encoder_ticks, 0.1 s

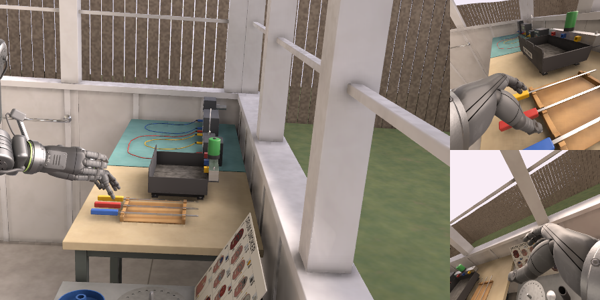R joints -25 64 23 122 103 -30 41, 462 -284 397, 24 91 -34, 97 -26 0, 64, tips 13 1 105, 18 78 106, 3 78 105, -10 78 102, -23 79 90. L joints -14 13 -6 105 -33 -71 119, 423 335 73, 55 0 -84, 1 -100 0, 70, tips 13 1 105, 20 -81 106, 5 -81 105, -8 -34 56, -18 -33 50. Torso joints 931. Base. Camera 695 -1350 753, 6 96 -29, 100 -4 7
1762,2774,2309,3431,3216,1710,2516,64,13,1,105,18,78,106,3,78,105,-10,78,102,-23,79,90,1894,2195,1984,3244,1667,1246,3399,70,13,1,105,20,-81,106,5,-81,105,-8,-34,56,-18,-33,50,931,0,0,2048

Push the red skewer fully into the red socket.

1762,2774,2309,3431,3216,1710,2516,65,13,1,105,18,77,106,3,77,105,-10,78,102,-23,80,90,1896,2190,1986,3228,1660,1259,3405,63,13,-3,105,20,-78,106,5,-76,106,-8,-34,56,-17,-33,50,931,0,0,2048
